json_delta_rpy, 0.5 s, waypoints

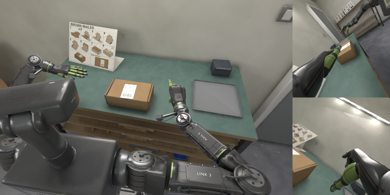R 480 -302 967, 79 19 -58, 56 13 82, 69, tips 15 -12 123, 15 101 125, 6 43 74, -10 40 66, -21 39 60. L 519 269 928, 4 -42 -91, -10 90 -42, 27, tips 56 -104 74, 26 -141 100, 4 -151 106, -18 -145 97, -40 -123 85. Base. Camera -130 -269 1564, 67 11 -73, 14 -99 -2

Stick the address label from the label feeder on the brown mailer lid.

{"done": true}
